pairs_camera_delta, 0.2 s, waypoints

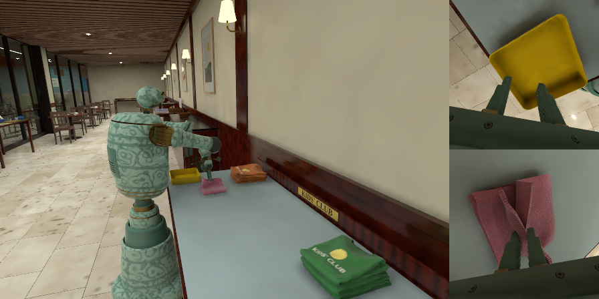R -96 202 1752, 19 91 -36, 23 -40 -89, 12. L -264 36 1948, 2 97 23, -46 22 -86, 39. Base. Camera 659, -3 -97 -23

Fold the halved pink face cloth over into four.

R: position x=-1 y=+8 z=+5 rotation rx=-2.0 ry=+0.3 rz=-0.9 grip=-5 | L: position x=+0 y=+0 z=+0 | base forward=+0 left=+0 turn_left=+0.0
